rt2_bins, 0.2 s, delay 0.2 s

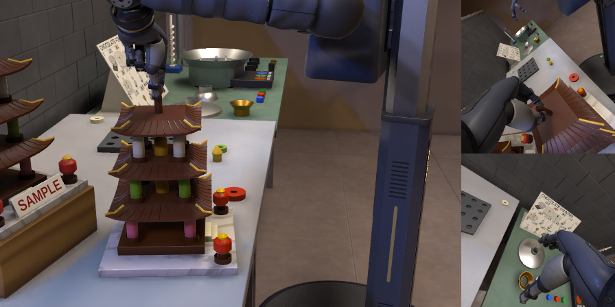R 438 -319 316, 0 0 -100, 100 5 0, 96, tips 15 -12 123, 21 106 124, 4 106 125, -13 107 122, -28 104 102. L 261 564 298, 2 -8 -100, -29 95 -8, 1, tips 16 -35 124, 17 -58 126, 6 -45 63, -10 -43 56, -22 -41 51. Base. Camera -232 1452 540, 35 -87 -34, -93 -37 0

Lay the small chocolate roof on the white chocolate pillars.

0 128 128 128 128 128 128 0 128 128 128 128 128 128 128 128 128 128 128 128 128 128 128 128 128 128 128 128 128 253 128 128 128 128 128 128 128 128 128 128 128 128 128 128 128 128 128 128
